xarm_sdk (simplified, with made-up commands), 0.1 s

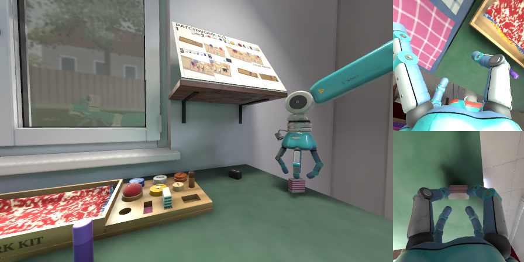R 295 -548 842, 0 0 -100, -97 -24 0, 44, tips 0 -29 123, 29 0 123, 0 29 123, -29 0 123. L 440 251 969, 0 1 -100, 88 -47 0, 67, tips 0 40 124, 96 0 109, 0 -40 123, -96 0 109. Base. Head -36 2. Camera 152 -53 986, 81 -59 -4, -59 -81 0
right.set_servo_cartesian([295.3, -547.7, 842.4, -179.7, 0.0, -76.3])
right.set_gripper_position(298)
right.move_thumb(0.0, -28.5, 122.6)
right.move_index(28.5, 0.0, 123.0)
right.move_middle(0.0, 29.1, 122.6)
right.move_ring(-29.1, 0.0, 122.8)
left.set_servo_cartesian([440.4, 250.6, 968.7, 180.0, -0.4, 62.1])
left.set_gripper_position(448)
left.move_thumb(0.0, 39.9, 123.5)
left.move_index(95.9, 0.0, 108.8)
left.move_middle(0.0, -40.0, 123.3)
left.move_ring(-96.2, 0.0, 108.6)
base.move(0.0, 0.0, 0.0)
head.move(-35.9, 2.0)

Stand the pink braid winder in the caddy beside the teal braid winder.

right.set_servo_cartesian([295.2, -548.6, 837.1, -180.1, -0.2, -75.8])
right.set_gripper_position(296)
right.move_thumb(0.0, -29.2, 122.6)
right.move_index(28.3, 0.0, 123.0)
right.move_middle(0.0, 28.9, 122.6)
right.move_ring(-28.9, 0.0, 122.7)
left.set_servo_cartesian([440.7, 250.5, 968.5, 180.0, -0.4, 62.1])
left.set_gripper_position(446)
left.move_thumb(0.0, 40.0, 123.5)
left.move_index(96.1, 0.0, 108.6)
left.move_middle(0.0, -40.1, 123.2)
left.move_ring(-95.8, 0.0, 108.4)
